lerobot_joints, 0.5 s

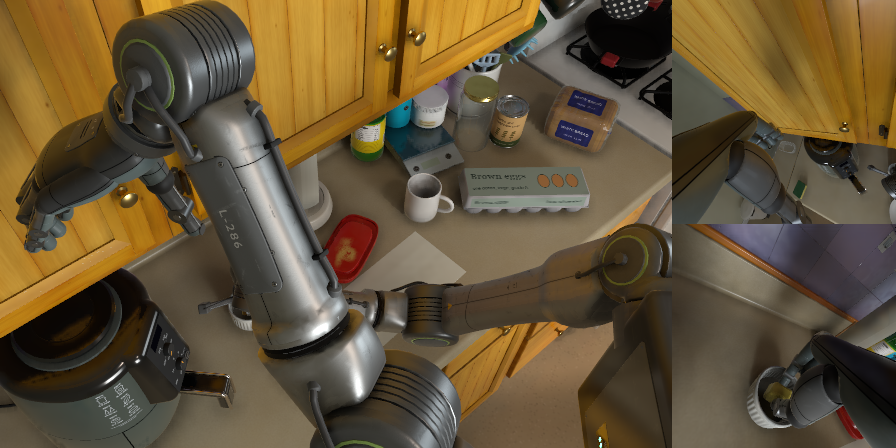R joints 33 16 79 -19 -99 67, 715 -428 963, 0 0 -100, 34 -94 -1, 8, tips 17 37 148, 19 74 149, 8 52 81, -12 49 73, -25 48 66. L joints 119 -1 34 12 -111 33, 710 -123 1640, -2 -1 -100, -100 0 2, 114, tips 18 13 147, 25 -124 148, 5 -125 149, -15 -125 145, -33 -123 122. Torso joints 905. Camera 459 249 2151, 6 -60 -80, -99 -10 0
{"right_j1.pos": 32.8, "right_j2.pos": 15.7, "right_j3.pos": 79.3, "right_j4.pos": -19.2, "right_j5.pos": -99.3, "right_j6.pos": 67.4, "right_grip.pos": 7, "right_thumb_x.pos": 17.4, "right_thumb_y.pos": 36.7, "right_thumb_z.pos": 148.3, "right_index_x.pos": 18.7, "right_index_y.pos": 73.9, "right_index_z.pos": 148.9, "right_middle_x.pos": 7.7, "right_middle_y.pos": 52.2, "right_middle_z.pos": 81.4, "right_ring_x.pos": -11.5, "right_ring_y.pos": 48.8, "right_ring_z.pos": 72.5, "right_little_x.pos": -25.3, "right_little_y.pos": 47.9, "right_little_z.pos": 65.6, "left_j1.pos": 119.2, "left_j2.pos": -0.7, "left_j3.pos": 33.9, "left_j4.pos": 12.0, "left_j5.pos": -111.4, "left_j6.pos": 33.3, "left_grip.pos": 100, "left_thumb_x.pos": 17.9, "left_thumb_y.pos": 12.6, "left_thumb_z.pos": 147.0, "left_index_x.pos": 25.1, "left_index_y.pos": -124.1, "left_index_z.pos": 148.4, "left_middle_x.pos": 4.8, "left_middle_y.pos": -124.5, "left_middle_z.pos": 149.1, "left_ring_x.pos": -14.9, "left_ring_y.pos": -125.1, "left_ring_z.pos": 144.7, "left_little_x.pos": -33.4, "left_little_y.pos": -123.0, "left_little_z.pos": 122.4, "t1.pos": 904.8}

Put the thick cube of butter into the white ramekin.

{"right_j1.pos": 32.4, "right_j2.pos": 15.4, "right_j3.pos": 78.7, "right_j4.pos": -19.4, "right_j5.pos": -98.2, "right_j6.pos": 67.8, "right_grip.pos": 6, "right_thumb_x.pos": 17.9, "right_thumb_y.pos": 36.2, "right_thumb_z.pos": 147.3, "right_index_x.pos": 18.2, "right_index_y.pos": 75.4, "right_index_z.pos": 148.9, "right_middle_x.pos": 7.7, "right_middle_y.pos": 52.2, "right_middle_z.pos": 83.4, "right_ring_x.pos": -11.5, "right_ring_y.pos": 48.8, "right_ring_z.pos": 74.0, "right_little_x.pos": -25.3, "right_little_y.pos": 47.9, "right_little_z.pos": 67.1, "left_j1.pos": 119.2, "left_j2.pos": -0.7, "left_j3.pos": 33.9, "left_j4.pos": 12.0, "left_j5.pos": -111.4, "left_j6.pos": 33.3, "left_grip.pos": 100, "left_thumb_x.pos": 17.9, "left_thumb_y.pos": 12.6, "left_thumb_z.pos": 147.0, "left_index_x.pos": 25.1, "left_index_y.pos": -124.1, "left_index_z.pos": 148.4, "left_middle_x.pos": 4.8, "left_middle_y.pos": -124.5, "left_middle_z.pos": 149.1, "left_ring_x.pos": -14.9, "left_ring_y.pos": -125.1, "left_ring_z.pos": 144.7, "left_little_x.pos": -33.4, "left_little_y.pos": -122.9, "left_little_z.pos": 122.4, "t1.pos": 904.8}
